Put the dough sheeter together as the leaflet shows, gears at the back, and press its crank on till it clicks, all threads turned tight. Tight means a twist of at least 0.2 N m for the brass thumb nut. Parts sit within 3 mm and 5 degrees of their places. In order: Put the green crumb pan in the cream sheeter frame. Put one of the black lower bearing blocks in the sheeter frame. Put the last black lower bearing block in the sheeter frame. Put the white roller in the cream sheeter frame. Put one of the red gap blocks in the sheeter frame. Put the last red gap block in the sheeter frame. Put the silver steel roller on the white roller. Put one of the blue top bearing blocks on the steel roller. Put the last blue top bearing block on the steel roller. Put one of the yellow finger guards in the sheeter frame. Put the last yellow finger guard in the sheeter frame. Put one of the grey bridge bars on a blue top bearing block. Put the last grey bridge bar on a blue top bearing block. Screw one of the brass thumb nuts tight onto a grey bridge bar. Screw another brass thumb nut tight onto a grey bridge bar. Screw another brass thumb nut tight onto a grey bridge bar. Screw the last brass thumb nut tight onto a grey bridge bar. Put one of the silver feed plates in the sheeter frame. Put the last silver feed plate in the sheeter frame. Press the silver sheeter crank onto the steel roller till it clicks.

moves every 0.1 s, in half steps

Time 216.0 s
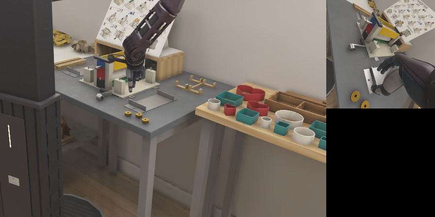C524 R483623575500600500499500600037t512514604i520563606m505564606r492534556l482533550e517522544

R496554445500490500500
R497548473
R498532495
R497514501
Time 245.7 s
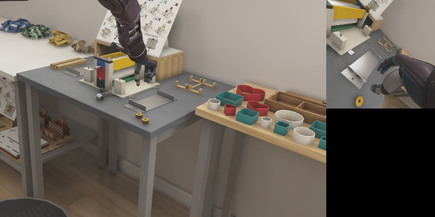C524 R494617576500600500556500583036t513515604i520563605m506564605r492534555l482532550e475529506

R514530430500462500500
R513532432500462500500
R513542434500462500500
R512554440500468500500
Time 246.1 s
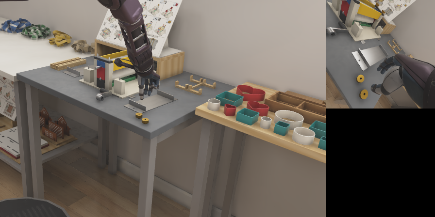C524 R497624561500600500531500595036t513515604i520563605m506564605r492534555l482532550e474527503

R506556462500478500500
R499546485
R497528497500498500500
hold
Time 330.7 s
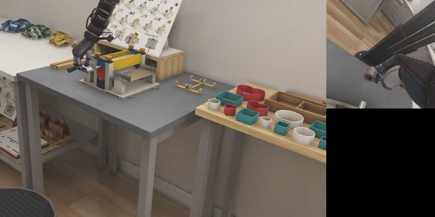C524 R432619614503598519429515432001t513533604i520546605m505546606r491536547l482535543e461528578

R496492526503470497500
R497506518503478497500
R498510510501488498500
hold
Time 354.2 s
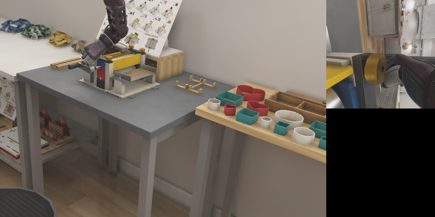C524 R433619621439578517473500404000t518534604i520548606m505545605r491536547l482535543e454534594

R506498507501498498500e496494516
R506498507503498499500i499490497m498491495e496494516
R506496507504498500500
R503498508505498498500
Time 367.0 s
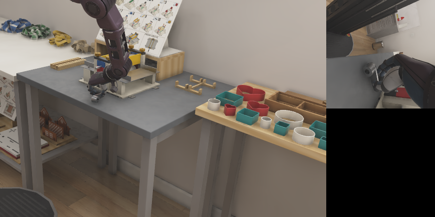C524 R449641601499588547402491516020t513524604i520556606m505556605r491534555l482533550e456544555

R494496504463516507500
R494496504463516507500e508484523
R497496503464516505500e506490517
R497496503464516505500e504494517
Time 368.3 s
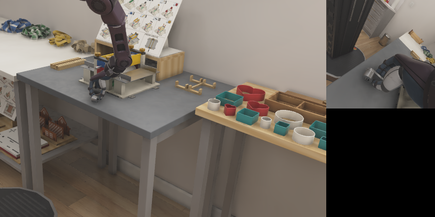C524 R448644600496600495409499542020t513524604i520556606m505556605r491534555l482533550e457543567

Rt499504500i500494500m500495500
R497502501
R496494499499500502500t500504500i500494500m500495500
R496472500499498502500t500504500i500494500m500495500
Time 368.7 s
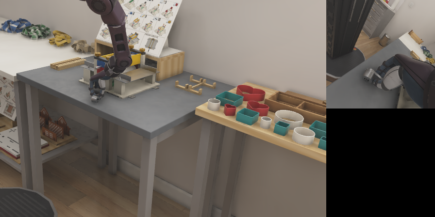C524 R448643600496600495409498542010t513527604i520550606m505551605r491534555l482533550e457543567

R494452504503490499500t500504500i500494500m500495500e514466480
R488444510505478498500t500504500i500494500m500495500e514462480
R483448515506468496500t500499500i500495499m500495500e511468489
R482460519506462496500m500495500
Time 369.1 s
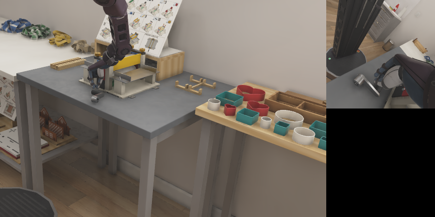C524 R446632603499600498403499525001t513530604i520543605m505545606r491534555l482533550e460535564

R482472519506460496500t500504499i499496499m500498499
R480480518506460496500t501512496i499495498m500497497r500500498l501501498
R480482518506462496500t502518494i498493497m500495496e501496515
R483482517506462496500t502516494i498492497m500495497r500500498e499498513
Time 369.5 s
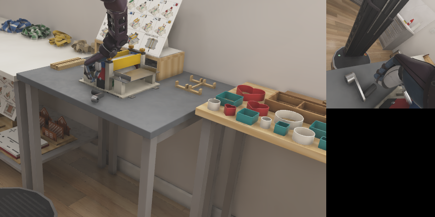C524 R442628607502600503400502497000t513536603i520541605m505542603r491534553l482533548e461533568

R483484517506462496500t501508497i499496498m500498499r500500498l501500498
R480484518508462495500t500499501i500498500m500501501r500500498l500500498
R480484518508460495500t500500501r500500498l500500498
R480482518506460496500t500501500r500500498l500500498
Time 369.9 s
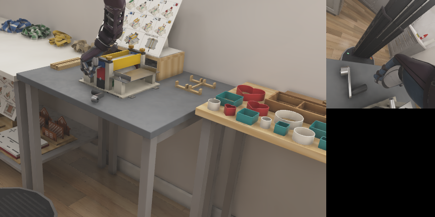C524 R439625611504599509405506468000t512534604i520540605m505543604r491534551l482533546e461531572

R482484519506462496500m500499500r500501498l500501499
R483484517506462496500t501503499r500501499
R481484516507462494500e498498516
R483482517507462494500r500500501l500500501
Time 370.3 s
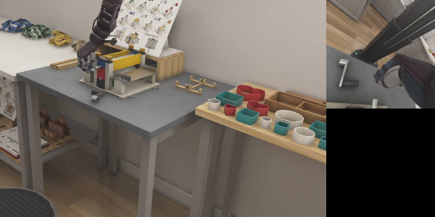C524 R436621614504599515418512444000t512534604i520540605m505542604r492535550l482534545e461529577

R482484519506462496500
R482484519506462496500
R483492515506466496500
R488504510505474498500
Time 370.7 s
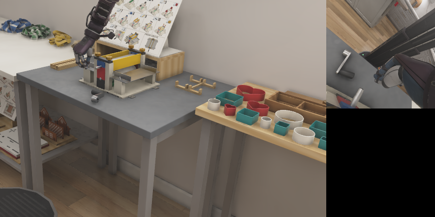C524 R433619618502598520435517425000t512534604i520540605m505542604r492535551l482534546e460528582

R492512505503486499500
R495508502501494498500
R497502501
hold
hold
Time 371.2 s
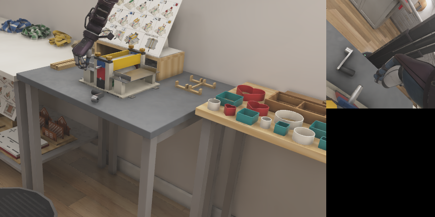C524 R432621619502598521439517423000t512534604i520540605m505542604r492535551l482534546e459529584

R500490496499506502500
R503484493497514501500t501501499i500502500m500502500r500500501
R509492488497524503500t501495500i501508501m500507501r500499502l500500501
R511504487494532504500t500490501i500514501m500512501r500498503
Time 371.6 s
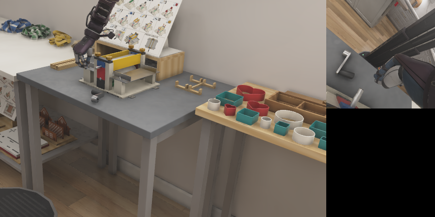C524 R433619617502598519432516429000t512533604i520541605m505544605r492535552l482534546e460528581

R513510483494536504500t500490501i501514501m500511501r500499503l500500501
R513510483494538504500i500511499l500500501
R514512482492538503500m500503500r500501502l501499503
R513512483492538503500
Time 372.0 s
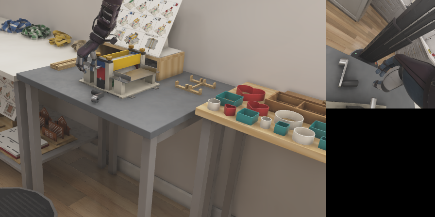C524 R437621613504599513414510449018t512524605i520555605m505555606r492534555l482534548e461530575

R513512483494538504500r500500501
R513512483494538504500
R515512482494538504500
R515512484494538504500
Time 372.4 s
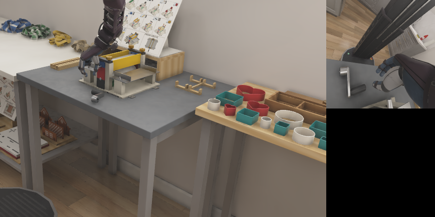C524 R440624610503600508404505474020t512523605i520556605m505555605r492534556l482533550e461532570

R513512483494538504500
R513512483492536503500
R514512482492536505500
R515512482494538504500
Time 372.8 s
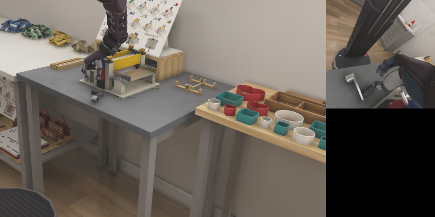C524 R443627606501600501400501501020t512523605i520556605m505555605r492534556l482533550e460534565

R515512482494538504500
R515512482494538504500
R515514484494538504500
R512516485494534504500
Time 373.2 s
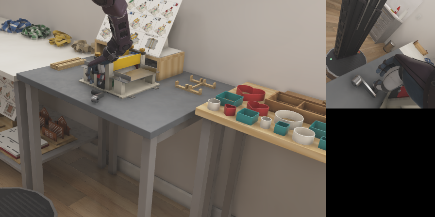C524 R447630602498600497404499529020t512523605i520556605m505555605r492534556l482533550e460536559

R509520488495526502500
R505524491497518501500
R501516496
hold
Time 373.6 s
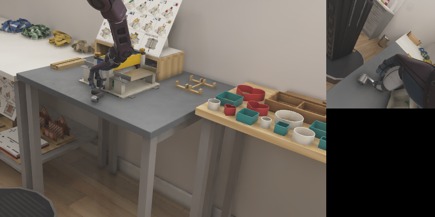C524 R448634600495600495409498542020t512523605i520556605m505555605r492534556l482533550e459538558

hold
hold
R497520501498502499500
R496542500
R496548500
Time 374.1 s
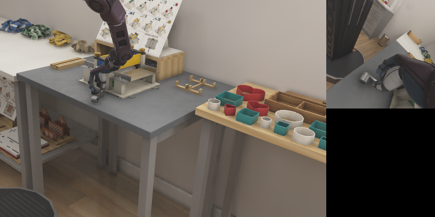C524 R448638600496600494410498543020t512523605i520556605m505555605r492534556l482533550e458542560

R497542501
R498524499
R498508499
hold
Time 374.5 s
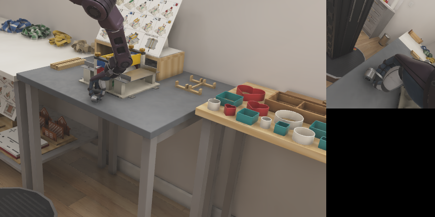C524 R448644600496600495410498543020t512523605i520556605m505555605r492534556l482533550e455546562

hold
Rt500506500i500495500m500495500
hold
Ri500495500m500495500
Rt500505500i500494500m500494500
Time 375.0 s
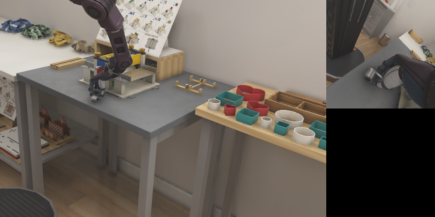C524 R448644600496600495410498543010t512529605i520551605m505551605r492534556l482533550e456546562

Rt500505500i500495500m500495500
Rt500505500i500494500m500494500
Rt500500499i500494500
Rt501507498i499497499m499496498r500500499
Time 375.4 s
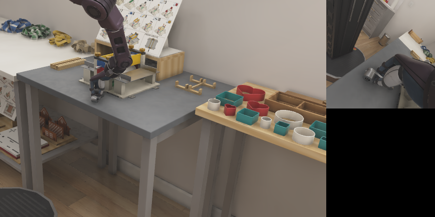C524 R448644600496600495410498543003t512530605i521546606m506546606r492534556l482533550e456546562

Rt502515494i498494497m499494496r500500497l500500498
Rt502521491i497493495m499493495
R497490501i498494496
R494472504500496500500t503521492i498491495m500491496r500500498l501500498
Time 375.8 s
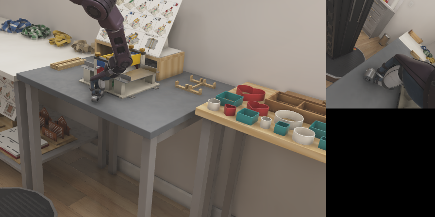C524 R448643600496600495410498543001t512533604i520546606m505546605r492534553l482533548e456546562

R493460508503486499500t503519493i498489496m500489496r500500498
R487462512506472496500i498488496m499489495r500500498l501500498e515470510
R483470517506464496500
R482476519506462496500t502518493m497488494r500500498l500500498
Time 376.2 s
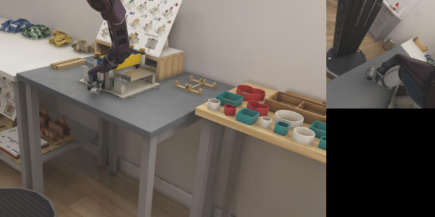C524 R446636602499600497404499526001t512533604i521546606m506547606r492533551l483533546e459540563

R482478519506462496500
R481476516506460496500
R481476516506460496500i497490496m501489494r500501498l500501498
R481478516506460496500
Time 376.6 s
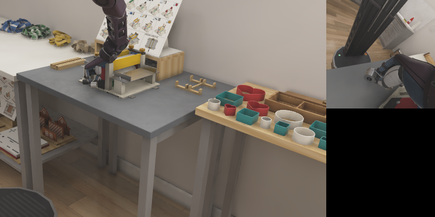C524 R443632606502600502400502498001t512532605i521545606m504546606r492534549l482533544e460536568

R482478519508462497500
R483478517508462497500
R481478516507462494500t503519492r500501499l500501499
R480478518507462494500
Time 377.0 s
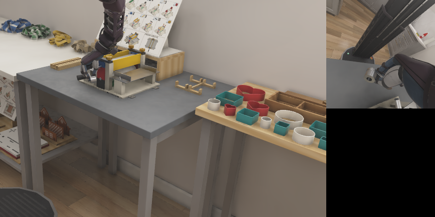C524 R439627610504600508405506470001t512532605i521545606m506546606r492534548l482534543e460534572

R481476516506462496500
R483476517506462496500
R483478517506462496500r499501499
R481478516506462496500
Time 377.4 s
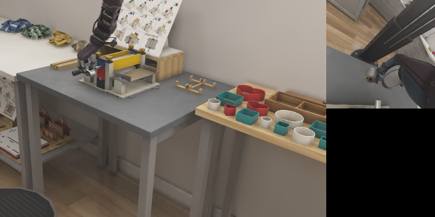C524 R436623614504599514417511445001t512533605i521545606m506546606r492535547l482535542e460530577

R480478518506462496500
R483480517508462497500
R486490514505468498500
R488504510503476497500
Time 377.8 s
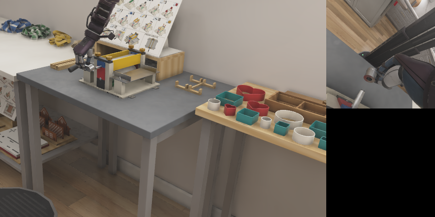C524 R433619617502598519434516426001t512533605i521545606m506546606r491536547l482535542e460528582

R492510505503486499500
hold
hold
hold
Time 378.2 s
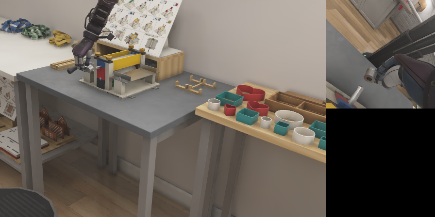C524 R432621618501598521439517422001t512533605i521545606m506546606r491536547l482535542e459529584

hold
R502498505490502505500
R505500508480502512500
R506500511476504517500
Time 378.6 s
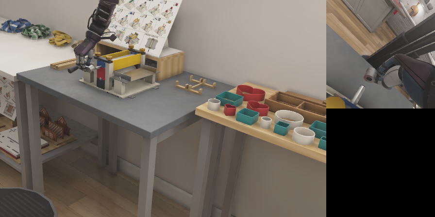C524 R433621619496599512438507422001t512533605i521545606m506546606r491536547l482535542e458531586

R506500511474504518500
R507500509475504516500e478522541
R505500510479502515500e477516543
R500500506488502510500t503519493i497489495m498488493
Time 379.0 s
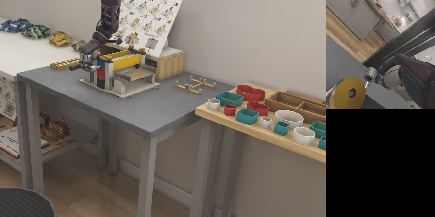C524 R434621620484599495436486424001t512533605i521545606m506546606r491536547l482535542e454535595

hold
hold
R499498497
hold
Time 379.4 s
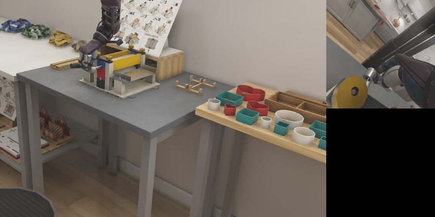C524 R434621620483598495436485425001t513531605i521544605m501544605r491536547l482535542e453536596

hold
R497498501503494497500
R497496501508490495500
R496496499511490494500
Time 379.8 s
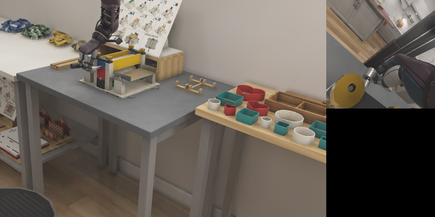C524 R434621621486599497439488422001t513531605i521544605m501543605r491536547l482535542e453535595

R496496499510490495500t501521492
R496496499510490495500
R498496499508490495500
hold
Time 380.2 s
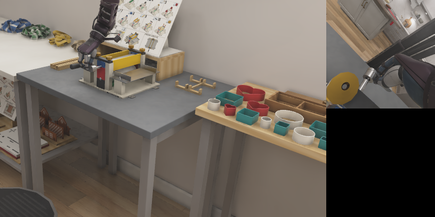C524 R434621621490599503445497417001t513531605i521544605m501544605r491536547l482535542e455532594

Ri496489495m503490494
hold
hold
Rt500521492
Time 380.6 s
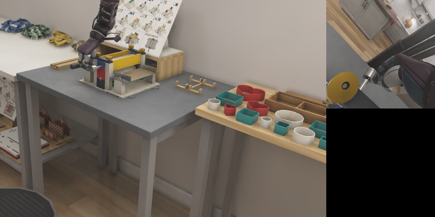C524 R435621621490599503445497417001t513531605i521544605m501543605r491536547l482535542e455532594

hold
R496500499
hold
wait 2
R497498501501500498500
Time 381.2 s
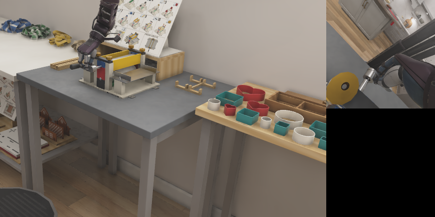C524 R434621620490599503445497417001t512531605i521544605m501544605r491536547l482535542e455532594

R501498503501500496500t499521492i496488495m503491495
R504500506502502494500
R503500508504502495500
R505500508506500496500
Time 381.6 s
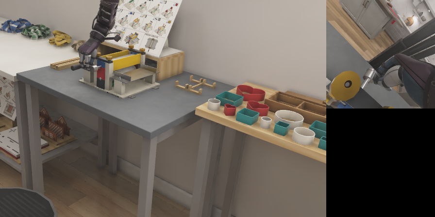C524 R435621621493600505444500417001t512531605i521544605m503544605r491536547l482535542e455532594

R505498508t500521491m502492495
R505498508503498497500
R503498508503498497500
R503498508m499493497
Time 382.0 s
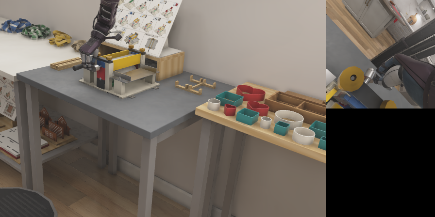C524 R437621623495600508445503417001t512531605i521544606m507545605r491536547l482535542e455531594

Rm498494498
hold
hold
R501498503i495487494m499492496
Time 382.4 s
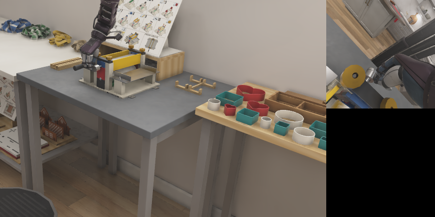C524 R437621624495600508445504417001t512532605i521545606m506546606r491536547l482535542e455531594

hold
R502498505
Rt501520492i498488495
hold
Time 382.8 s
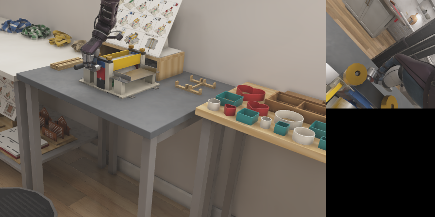C524 R438621624495600508445504417001t511532605i519546606m506545606r491536547l482535542e455531595

R499500502
hold
R499498502
hold
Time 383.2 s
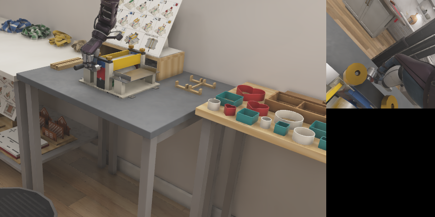C524 R438621624495600508445504417001t512532605i520546606m506545606r491536547l482535542e455532595

R501498503503496499500t502527487i497483492m498489494
R500498504503490497500t503530485i496482491m498487493
R502498505504486495500
R502498505506486496500m500486492
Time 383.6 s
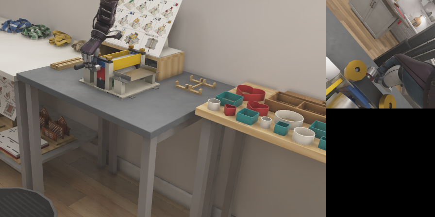C524 R438621625496599510451506413000t513533605i520547606m507545606r491536547l482535542e455531596

R502498505506490496500i496480490m498487493
R504500506503494497500i495479489
Rm500486492
hold
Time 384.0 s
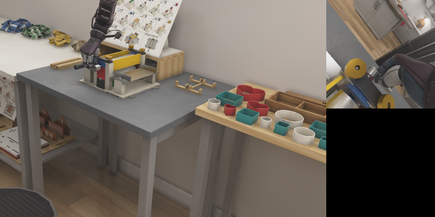C524 R438621625497599511454508412000t512534605i519547606m503545605r491536547l482535542e455530596

hold
R499498502500504500500t501525488i497482492m501487493
R496500499500508500500t500523489i497483492m501488494
R495500496500510500500t500522490i497484493m501489494
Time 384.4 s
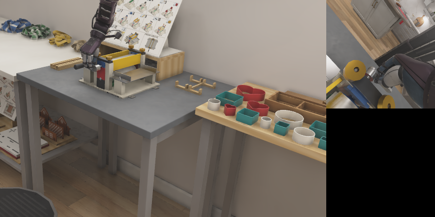C524 R438621624497599511451508413000t512532605i521546606m506545605r491536547l482535542e455530595

R493500495502512501500t500522490m501491495
R492498493502512501500t499522490m498494497
R491498490499510502500t499522491i501489496
Ri503492497m499495498
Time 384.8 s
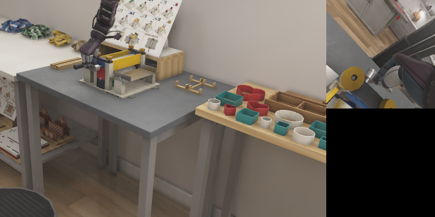C524 R437621624497599511444508418001t510530605i516544605m505544605r491536547l482535542e456530593

R491498495500502500500t501522491
Ri500491496
Ri498490495
hold
R495500496503500497500t500512496i499495498m500498499
